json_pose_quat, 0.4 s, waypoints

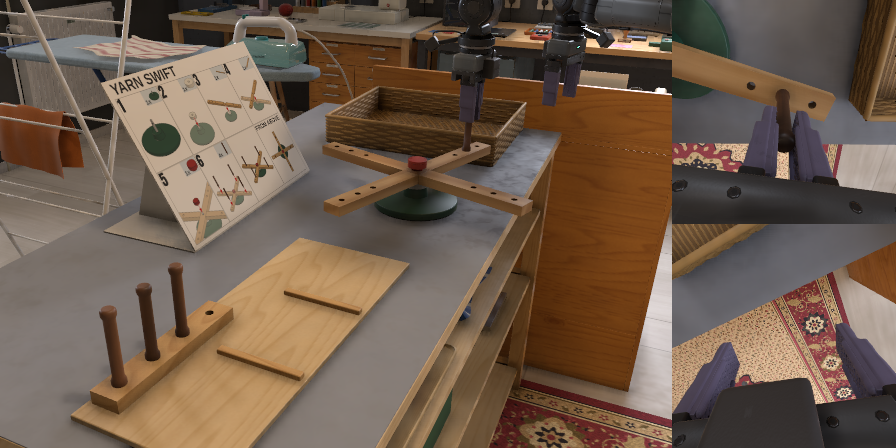R 299 -400 145, 0 0 -100, 0 -100 0, 94. L 370 -137 144, 0 0 -100, 9 -100 0, 16. Base. Camera -276 1023 503, 59 -69 -42, -76 -65 0
{"right": {"position": [0.299, -0.400, 0.145], "rotation": [0.000, 1.000, 0.000, 0.000], "gripper": 0.094}, "left": {"position": [0.370, -0.137, 0.144], "rotation": [0.001, 0.999, 0.044, 0.000], "gripper": 0.016}, "base": [0.000, 0.000, 0.000]}

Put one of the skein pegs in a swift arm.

{"right": {"position": [0.300, -0.400, 0.145]}, "left": {"gripper": 0.036}}
